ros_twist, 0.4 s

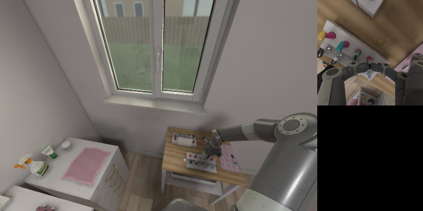R 533 -31 62, 2 -1 -100, 68 -73 2, 5, tips 0 -16 155, 30 117 163, 0 12 157, -30 115 164. Base. Camera 17 187 891, 74 28 -61, 35 -94 0

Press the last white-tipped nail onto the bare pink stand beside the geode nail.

twist: {linear: {x: -0.001, y: 0.000, z: 0.039}, angular: {x: 0.01, y: 0.01, z: -0.11}}
gripper: {position: 0.000}
thumb: {thumb_x: 0.000, thumb_y: 0.000, thumb_z: 0.000}
index: {index_x: 0.000, index_y: 0.000, index_z: 0.000}
middle: {middle_x: 0.000, middle_y: 0.000, middle_z: 0.000}
ring: {ring_x: 0.000, ring_y: 0.000, ring_z: 0.000}
cmd_vel: {linear: {x: 0.000, y: 0.000}, angular: {z: 0.000}}
